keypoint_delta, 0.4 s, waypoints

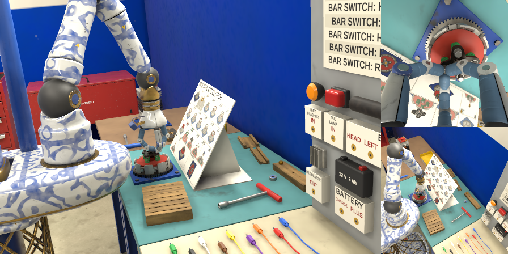R -156 473 1367, 1 100 0, -34 0 94, 5, tips 0 -10 133, 9 5 132, -9 6 132. Base. Camera 1355, -2 28 96, 100 9 0

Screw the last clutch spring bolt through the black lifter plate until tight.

R500501501481501504518501492t500504498i496497497m505497497 B500500500
